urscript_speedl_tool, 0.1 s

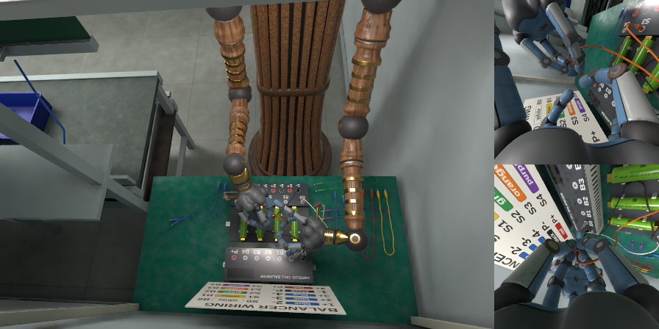R -58 1196 255, 32 72 -61, 86 4 50, 6, tips 0 -11 180, 12 -1 180, -2 14 181, -13 0 180. L 1 1186 230, -94 27 20, 30 44 84, 21, tips 0 20 163, 147 0 156, 0 -21 163, -146 0 157. Base. Camera 1466, -9 92 39, 99 10 0

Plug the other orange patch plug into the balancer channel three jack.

speedl(in_tool([-0.013, -0.071, 0.066, -0.29, 0.49, -0.26]), a=5) # right
rq_move(254) # right
set_thumb([0.000, 0.000, 0.000]) # right
set_index([0.000, 0.000, 0.000]) # right
set_middle([0.000, 0.000, 0.000]) # right
set_ring([0.000, 0.000, 0.000]) # right
speedl(in_tool([-0.052, 0.018, -0.047, 0.26, -0.41, -0.54]), a=5) # left
rq_move(227) # left
set_thumb([0.000, 0.000, 0.000]) # left
set_index([0.000, 0.000, 0.000]) # left
set_middle([0.000, 0.000, 0.000]) # left
set_ring([0.000, 0.000, 0.000]) # left
set_base([0.000, 0.000, 0.00])
